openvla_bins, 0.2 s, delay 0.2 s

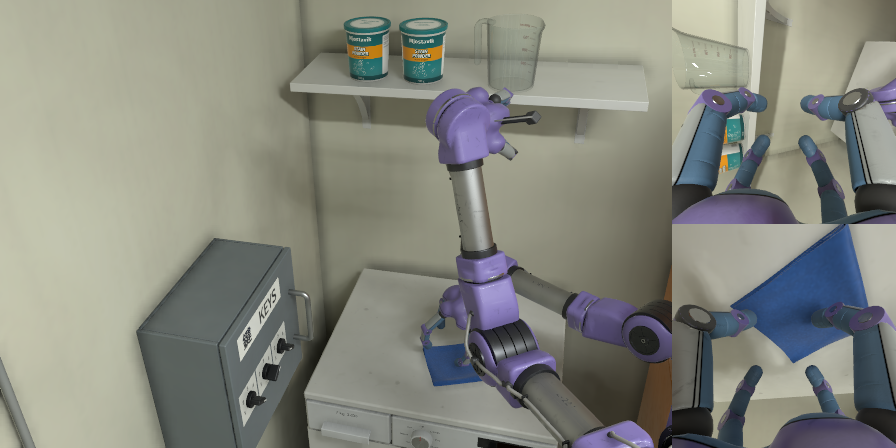R 290 299 1807, -21 75 62, -94 1 -33, 100, tips 0 -60 179, 60 0 179, 0 60 179, -60 0 179. L 292 -191 1416, 35 -8 93, 72 66 -21, 66, tips 0 43 179, 43 0 179, 0 -43 179, -44 0 179. Camera 2087, -6 -86 -51

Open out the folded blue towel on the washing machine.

129 130 128 128 128 128 118 128 132 127 123 128 127 128 123 127 133 128 127 114 166 143 130 132 173 78 128 129 129 129 128 129 128 126 129 127 128 129
